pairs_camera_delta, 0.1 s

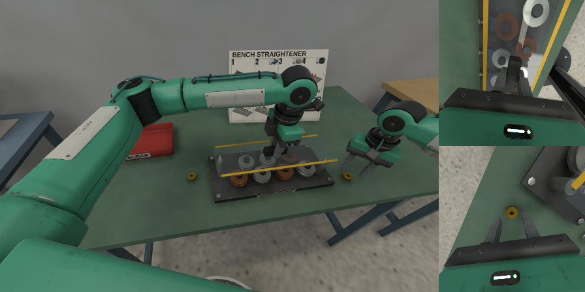R 439 76 583, 0 69 72, -80 -44 41, 42. L 169 14 542, 0 69 72, 16 71 -68, 22. Camera 526, 0 -69 -72

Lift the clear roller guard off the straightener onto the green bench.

R: position x=+0 y=+0 z=+0 | L: position x=+0 y=-8 z=-10 grip=-13
